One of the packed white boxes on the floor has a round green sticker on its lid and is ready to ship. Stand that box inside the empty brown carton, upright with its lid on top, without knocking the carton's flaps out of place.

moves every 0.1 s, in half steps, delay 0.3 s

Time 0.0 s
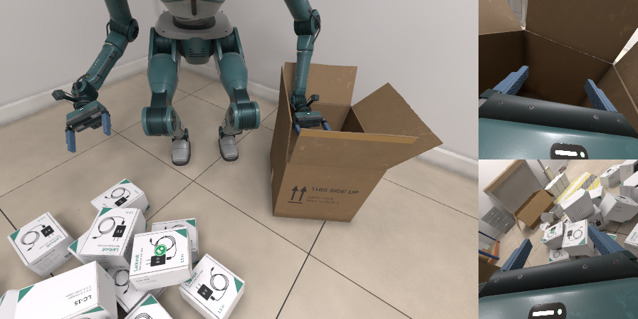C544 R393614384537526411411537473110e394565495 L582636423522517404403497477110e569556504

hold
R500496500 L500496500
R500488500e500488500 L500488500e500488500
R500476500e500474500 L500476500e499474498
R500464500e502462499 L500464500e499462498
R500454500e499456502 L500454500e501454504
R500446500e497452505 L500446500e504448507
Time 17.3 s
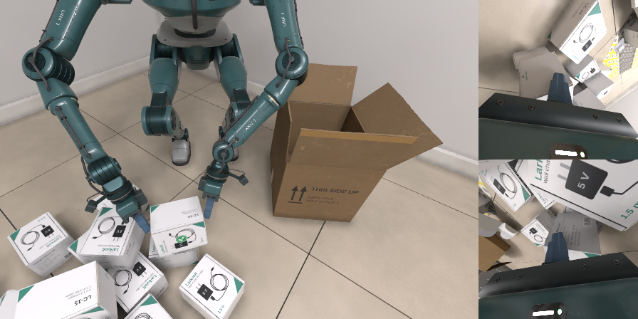C544 R440658336536590475457540581000e381565398 L481658348477585453493450414000e540562408

R539502491501482496500 L488498516499486504500
R546500493501476496500 L488498531499482504500
R551500496501474498500 L487498535499480504500
R551498498501474498500 L487498533499478504500
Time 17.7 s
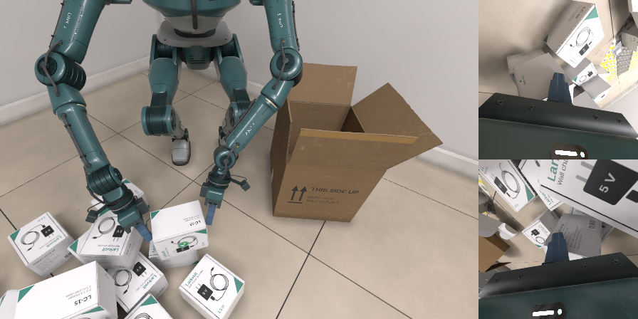C544 R442661331537590476454540579000e389566395 L482660345479585451497449414000e536563408

R548498501501476496500 L483496528497480505500
R537500506503484495500 L482496516
hold
R520500511 L484494494499502504500
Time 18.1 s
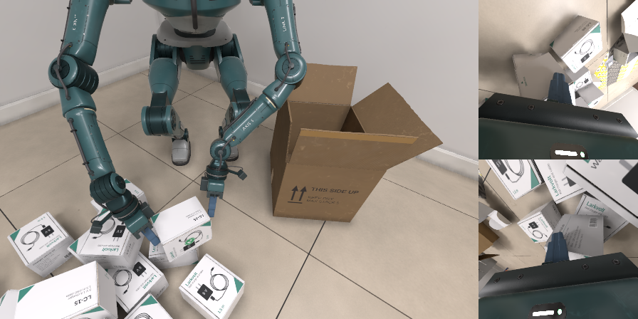C544 R448661329540590482442540571000e398567393 L483660352487585448511450414000e540567413

hold
hold
R509500504 L492496502
R498494494 L503492510497504503539e519496501
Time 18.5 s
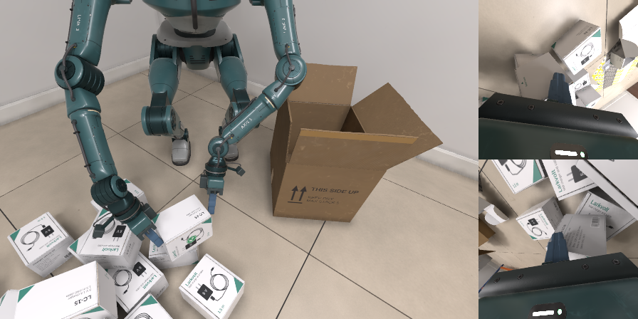C544 R450661328541590484440540569000e402567392 L483660354489585448515449415000e541569414

R488464489 L510480514499502502500e533488499
R475434486 L516468512501500502540e539484497
R462426498500504500500e403462495 L509464510504498505540e534482496
R453434511500510500500e401460503 L502466506507494509540
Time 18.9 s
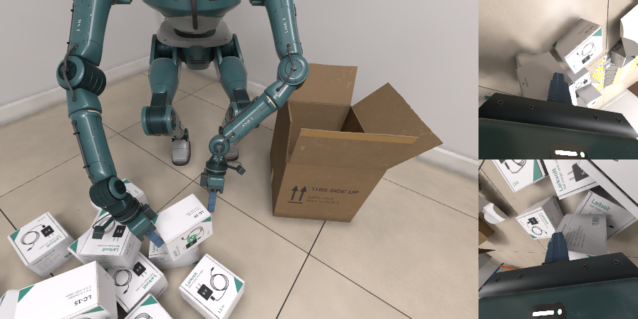C544 R450660327543589485440541569000e403567392 L484659356487584447514449415002e542569415

R447442517500522500500 L494466502512490511540
R445446520501530498500 L490470501517488514540
R442448521501534498500 L485472498517488516540
R436446525502534499500 L482474497518488518540
